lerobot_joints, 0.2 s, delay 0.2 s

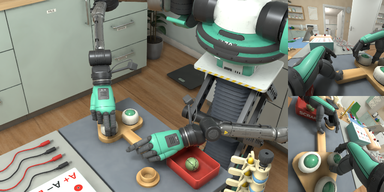R joints 96 72 -105 114 83 -38 -2, 480 -215 42, 0 0 -100, 72 69 0, 48, tips 17 16 124, 24 78 125, 6 79 125, -10 43 56, -22 41 51. L joints 27 26 -48 106 16 -25 59, 505 -80 41, 19 -75 -64, -91 11 -40, 36, tips 18 -13 121, 15 -83 126, 7 -44 74, -10 -41 66, -22 -39 59. Torso joints 225. Base. Camera 1106 371 767, -66 -48 -58, -59 81 1
{"right_j1.pos": 95.5, "right_j2.pos": 72.5, "right_j3.pos": -104.8, "right_j4.pos": 114.2, "right_j5.pos": 82.9, "right_j6.pos": -37.7, "right_j7.pos": -1.5, "right_grip.pos": 50, "right_thumb_x.pos": 17.1, "right_thumb_y.pos": 16.4, "right_thumb_z.pos": 124.5, "right_index_x.pos": 23.6, "right_index_y.pos": 78.5, "right_index_z.pos": 125.2, "right_middle_x.pos": 6.5, "right_middle_y.pos": 79.5, "right_middle_z.pos": 124.9, "right_ring_x.pos": -10.3, "right_ring_y.pos": 42.9, "right_ring_z.pos": 56.0, "right_little_x.pos": -22.1, "right_little_y.pos": 41.4, "right_little_z.pos": 51.1, "left_j1.pos": 27.1, "left_j2.pos": 25.8, "left_j3.pos": -47.7, "left_j4.pos": 105.9, "left_j5.pos": 16.2, "left_j6.pos": -25.0, "left_j7.pos": 58.7, "left_grip.pos": 37, "left_thumb_x.pos": 18.2, "left_thumb_y.pos": -12.8, "left_thumb_z.pos": 120.8, "left_index_x.pos": 14.9, "left_index_y.pos": -83.3, "left_index_z.pos": 125.8, "left_middle_x.pos": 6.6, "left_middle_y.pos": -44.0, "left_middle_z.pos": 74.0, "left_ring_x.pos": -10.0, "left_ring_y.pos": -40.6, "left_ring_z.pos": 65.6, "left_little_x.pos": -21.7, "left_little_y.pos": -38.5, "left_little_z.pos": 59.4, "t1.pos": 225.4, "forward.pos": 0.0, "left.pos": 0.0, "turn_left.pos": 0.0}

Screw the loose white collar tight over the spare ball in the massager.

{"right_j1.pos": 94.1, "right_j2.pos": 73.0, "right_j3.pos": -104.0, "right_j4.pos": 120.0, "right_j5.pos": 58.2, "right_j6.pos": -42.4, "right_j7.pos": 35.1, "right_grip.pos": 34, "right_thumb_x.pos": 18.0, "right_thumb_y.pos": 46.1, "right_thumb_z.pos": 116.6, "right_index_x.pos": 21.8, "right_index_y.pos": 63.8, "right_index_z.pos": 122.5, "right_middle_x.pos": 5.7, "right_middle_y.pos": 62.1, "right_middle_z.pos": 120.2, "right_ring_x.pos": -10.4, "right_ring_y.pos": 42.6, "right_ring_z.pos": 56.0, "right_little_x.pos": -21.7, "right_little_y.pos": 41.4, "right_little_z.pos": 51.1, "left_j1.pos": 26.8, "left_j2.pos": 25.6, "left_j3.pos": -47.9, "left_j4.pos": 105.0, "left_j5.pos": 15.6, "left_j6.pos": -24.5, "left_j7.pos": 58.3, "left_grip.pos": 50, "left_thumb_x.pos": 7.4, "left_thumb_y.pos": -0.3, "left_thumb_z.pos": 119.9, "left_index_x.pos": 15.6, "left_index_y.pos": -83.6, "left_index_z.pos": 125.8, "left_middle_x.pos": 6.6, "left_middle_y.pos": -43.7, "left_middle_z.pos": 73.6, "left_ring_x.pos": -10.1, "left_ring_y.pos": -40.6, "left_ring_z.pos": 65.5, "left_little_x.pos": -21.4, "left_little_y.pos": -38.6, "left_little_z.pos": 59.4, "t1.pos": 225.2, "forward.pos": 0.0, "left.pos": -0.2, "turn_left.pos": 0.0}
